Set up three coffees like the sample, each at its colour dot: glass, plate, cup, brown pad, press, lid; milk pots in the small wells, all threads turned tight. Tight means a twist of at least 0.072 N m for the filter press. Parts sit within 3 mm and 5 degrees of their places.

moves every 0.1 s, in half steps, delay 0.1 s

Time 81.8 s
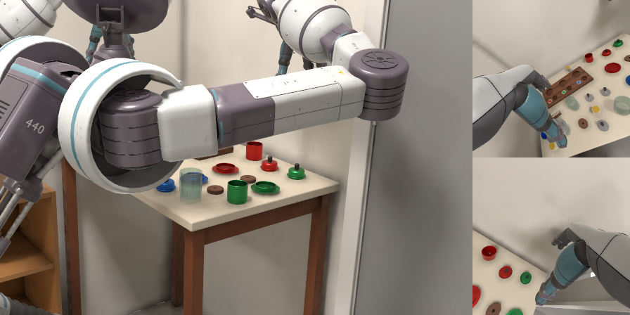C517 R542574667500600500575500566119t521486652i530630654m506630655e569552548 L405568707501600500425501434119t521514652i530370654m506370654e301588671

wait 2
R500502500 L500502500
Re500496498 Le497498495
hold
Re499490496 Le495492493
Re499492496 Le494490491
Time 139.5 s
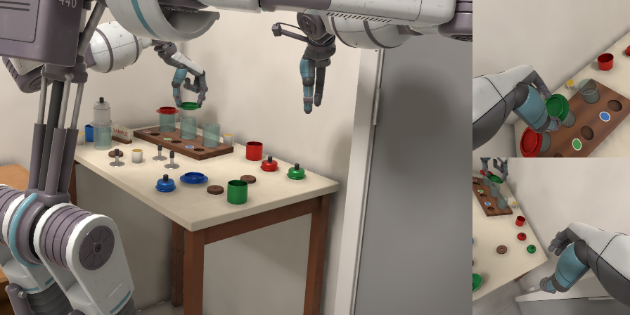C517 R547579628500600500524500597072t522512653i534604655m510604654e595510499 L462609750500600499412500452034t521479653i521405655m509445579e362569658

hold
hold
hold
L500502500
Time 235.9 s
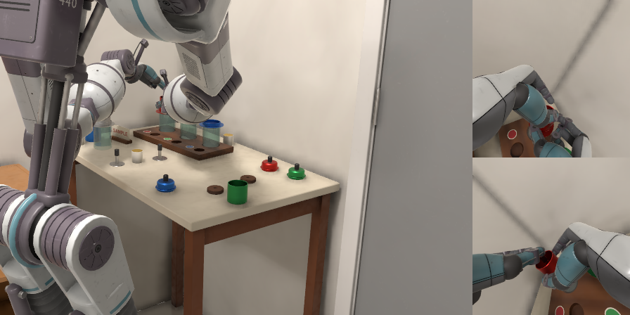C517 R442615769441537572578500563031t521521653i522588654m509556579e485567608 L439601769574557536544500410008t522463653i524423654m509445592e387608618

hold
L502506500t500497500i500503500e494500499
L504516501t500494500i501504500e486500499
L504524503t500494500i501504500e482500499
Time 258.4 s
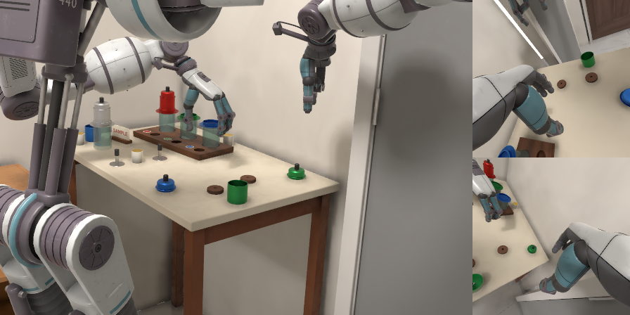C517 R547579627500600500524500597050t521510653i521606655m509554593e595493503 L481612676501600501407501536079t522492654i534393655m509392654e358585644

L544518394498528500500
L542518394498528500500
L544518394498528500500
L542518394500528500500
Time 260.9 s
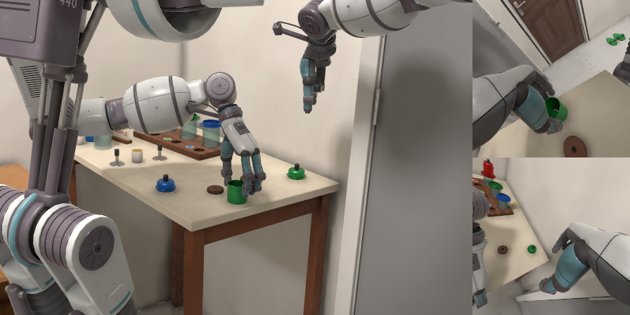C517 R547579627499600500524500597050t521510653i521606655m509554593e595494503 L505633619500600500437501578062t522485654i534402655m509404655e382599632

Lt500496500i500506500m500505500
L500500500t500496500i500506500m500505500
Lt500495500i500506500m500505500
Lt500495500i500506500m500505500
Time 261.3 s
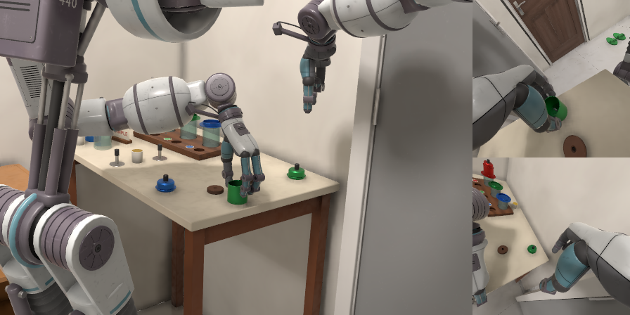C517 R547579627499600500524500597050t521510653i521606655m509554593e595494503 L505633619501600500437501578051t521481654i534409655m509410654e382599632

Lt500499500i500507500m499500500
Lt500495499i500503499m500502499
Lt501490499i499503499m500503499
Lt501485497i499505498m500505498
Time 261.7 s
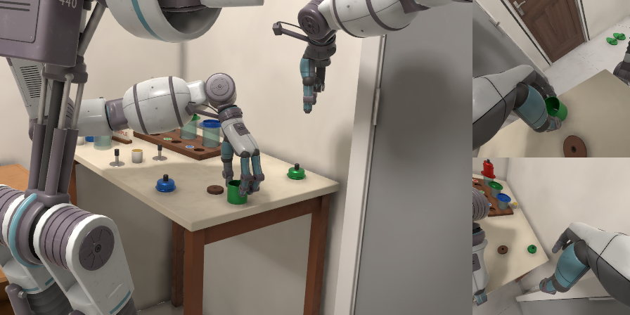C517 R547579627499600500524500597050t521510653i521606655m509554593e595494503 L505633619501600500437501578047t521481654i534414655m509412655e382599632

Lt501487498
Lt501486498i499508498m500507498
hold
L500492502
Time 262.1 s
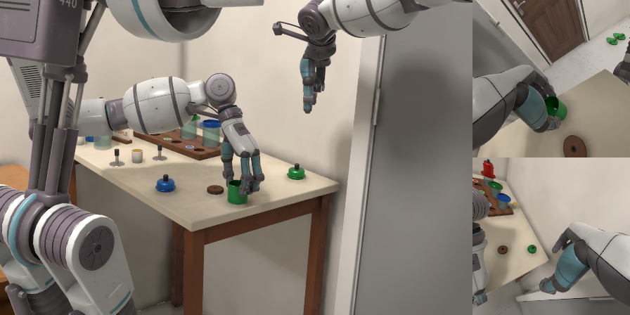C517 R547579627499600500524500597050t521510653i521606655m509554593e595494503 L505633619501600500437501578045t521478653i534413655m509413654e382599632

L499478504
L494460523500496500500
L485446550500488500500
L474446579500484500500
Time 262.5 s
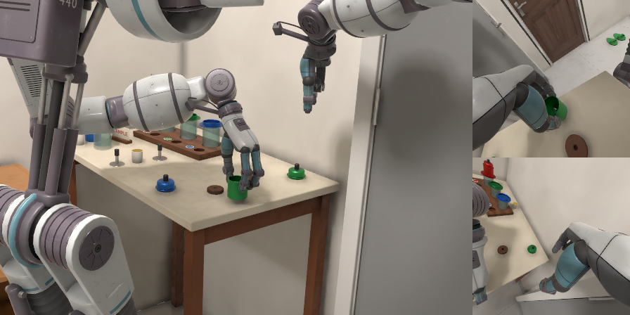C517 R547579627499600500524500597050t521510653i521606655m509554593e595494503 L505629620501600500436501577045t521478653i534413655m509413654e382598633

L468456598500480502500
L466468610500480502500
L466474612500478500500
L466474612500480500500
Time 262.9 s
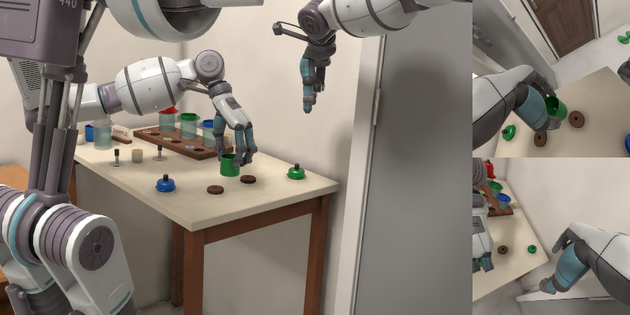C517 R547579627499600500524500597050t521510653i521606655m509554593e595494503 L499620639500600500427500568045t521478653i534413655m509413654e376593640

L464474611502478500500
L466474612502478500500
L466476610500478500500
L466476612500480500500
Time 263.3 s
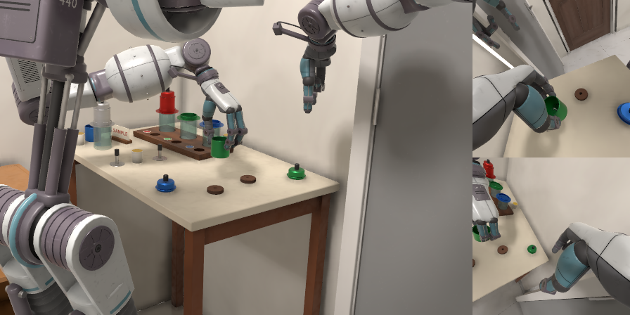C517 R547579627499600500524500597050t521510653i521606655m509554593e595494503 L490614664501600500417501555045t521478653i534413655m509413654e368586646

L466474612502480500500
L466474612502480502500t502486499
L466474610502478502500
L466474612502478500500
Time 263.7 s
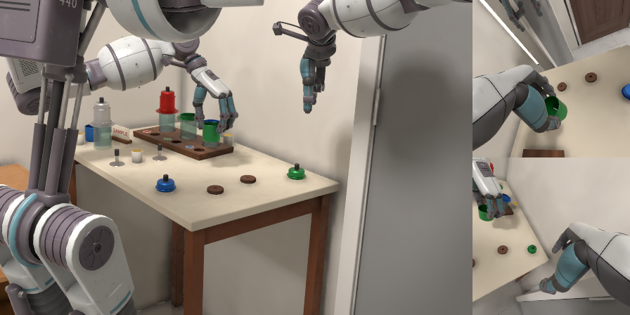C517 R547579627499600500524500597050t521510653i521606655m509554593e595494503 L483609686500600499410500543045t521479653i534413655m509413654e365580651

L464474611502478500500
L466474612502480500500
L466474610502480500500
L466474610502480500500
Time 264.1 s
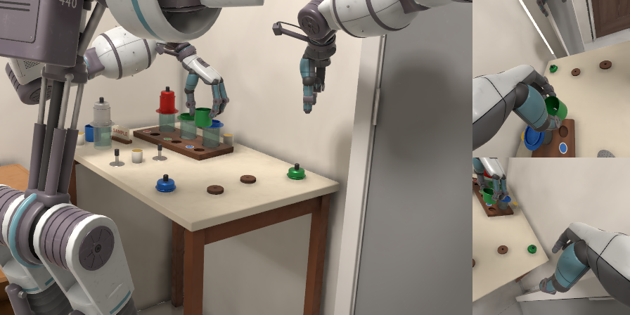C517 R547579627500600500524500597050t521510653i521606655m509554593e595494503 L477604706500600499405500530045t522479654i534413655m509413654e365575655

L464474611502478500500
L466474612502478500500
L466476612502478500500
L466484608502480500500
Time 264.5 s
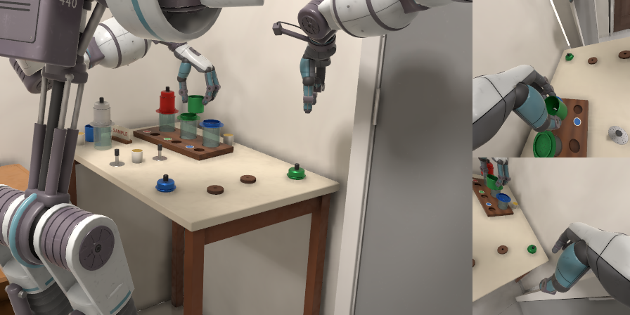C517 R547579627500600500524500597050t521510653i521606655m509554593e595494503 L469599728500600499401500516045t522479654i534413655m509413654e367568660

L467502602502480500500
L476522579502484500500
L486532544
L497530516
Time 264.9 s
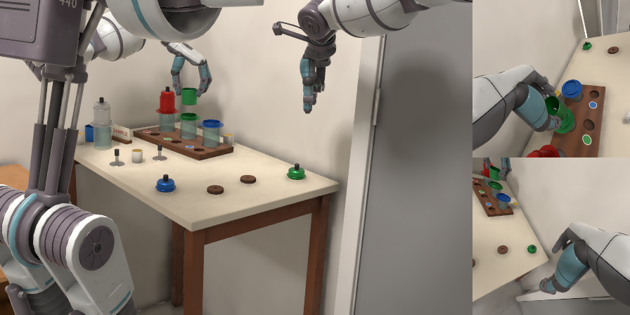C517 R547579627500600500524500597050t521510653i521606655m509554593e595494503 L463598748501600499400501503045t522479654i534413655m509413654e371562665

hold
hold
hold
hold
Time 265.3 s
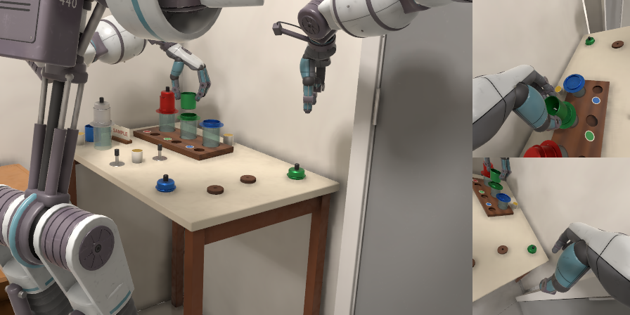C517 R547579627500600500524500597050t521510653i521606655m509554593e595494503 L462602750500600500400500502045t522479654i534413655m509413654e372563664

L500502500500498500500
hold
L500504500
L500512498502500502500
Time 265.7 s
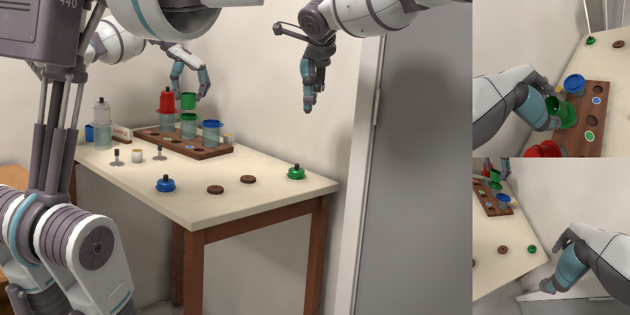C517 R547579627499600500524500597050t521510653i521606655m509554593e595494503 L462602750500600500400500501045t522479654i534413655m509413654e372563664

L502520498
L502524498502500502500
L502520500
L500516500
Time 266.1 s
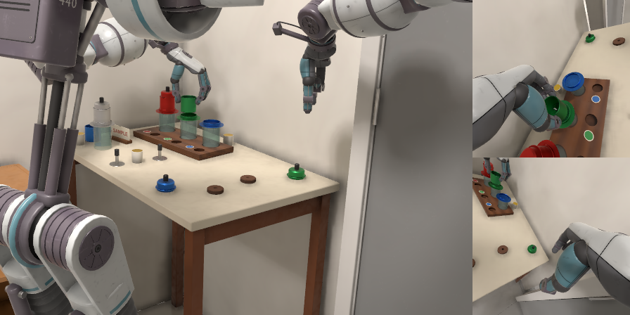C517 R547579627499600500524500597050t521510653i521606655m509554593e595494503 L462606750499600501400499501045t522479654i534413655m509413654e372564664

L500510500
L500510500
L500510500
L500510500
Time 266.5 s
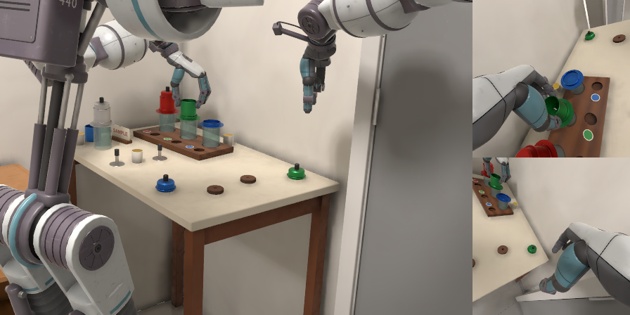C517 R547579627500600500524500597050t521510653i521606655m509554593e595494503 L462608750499600501400499501045t522479654i534413655m509413654e373565663

L500508500
hold
hold
hold
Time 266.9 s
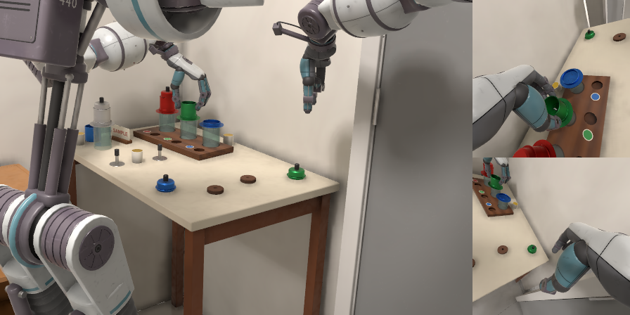C517 R547579627499600500524500597050t521510653i521606655m509554593e595494503 L462610750499600501400499501045t522479654i534413655m509413654e373565663

Lt502489498i499505499m500504499
L500500500500498500500t501496500i500502500m500502500
Lt500501500i500499500m500499500
hold
Lt500501500i500499500m500499500
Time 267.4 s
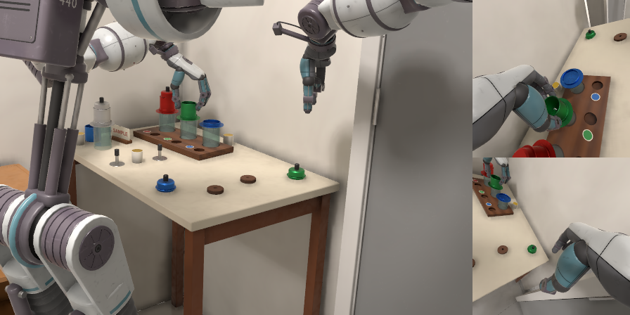C517 R547579627499600500524500597050t521510653i521606655m509554593e595494503 L463610750499600501400499500047t522480654i534412655m509413654e373565663

Li500499500m500499500
L500498498t500503500i500497500m500497500
L500494498t500505500i500492500m500491500
L500482498t500507499i500489500m500489500
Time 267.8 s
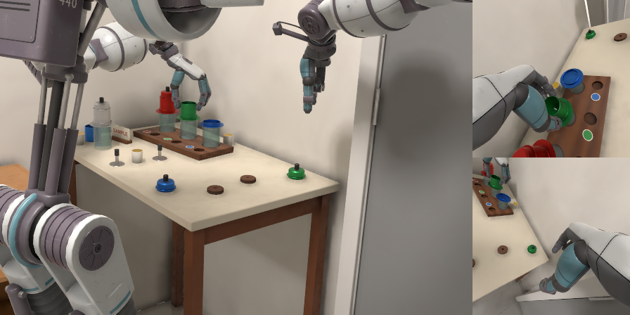C517 R547579627499600500524500597050t521510653i521606655m509554593e595494503 L463610750499600501400499500050t522481654i534410655m509411654e373565663

L503468492t500506499i500489500m500489500
L518456469t500503500
L533456441t499500500
L546478415t500499500
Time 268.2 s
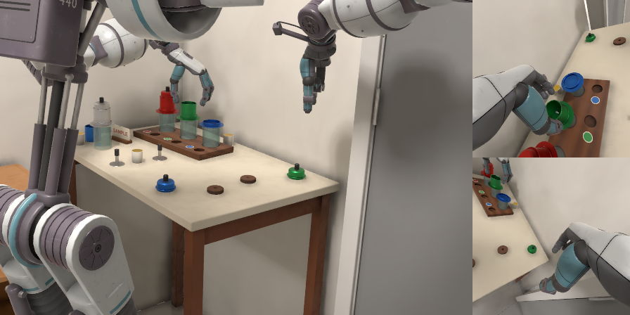C517 R547579628499600500524500597050t521510653i521606655m509554593e595494503 L464604747499600501400499500070t522488653i534398655m509398654e371565663

L550506403
L553528398t500499500
L555534398
L555534400498502498500
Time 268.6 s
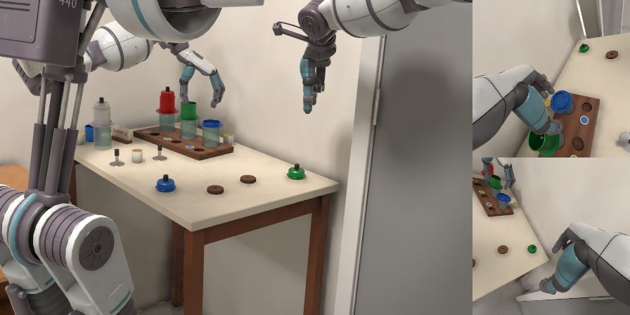C517 R547579627499600500524501597050t521510653i521606655m509554593e595494503 L473604729499600501400499500070t521487653i534397655m509398654e368572658

L553534400
L553534400
L555534398
L555534400
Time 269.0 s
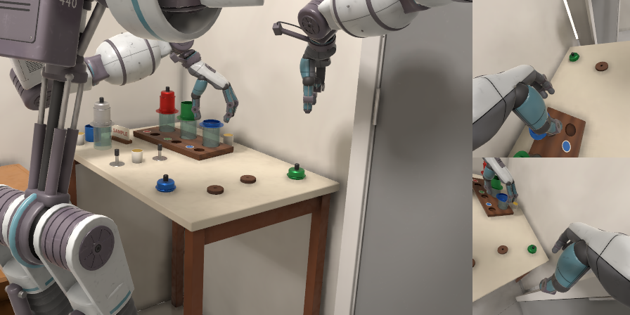C517 R547579627499600500524500597050t521510653i521606655m509554593e595494503 L485611709499600501400499501069t521487653i534397655m509398654e368580651

L553534400
L553534400
L553534400
L553534400498502498500
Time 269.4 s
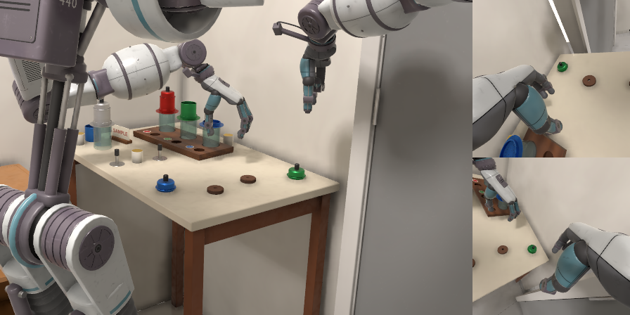C517 R547579627499600500524500597050t521510653i521606655m509554593e595494503 L496618689499600501400499501069t521487653i534397655m509398654e371587644

L555534400
L552532404
L549530409
L537522431
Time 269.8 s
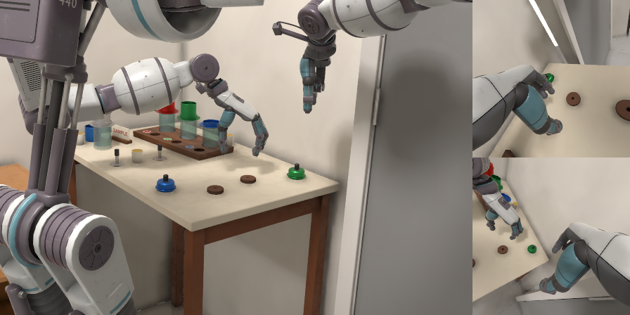C517 R547579627500600500524501597050t521510653i521606655m509554593e595494503 L507624669500600500400500501069t521487653i534397655m509398654e376594637

L522516455
L510506479
hold
L500500500
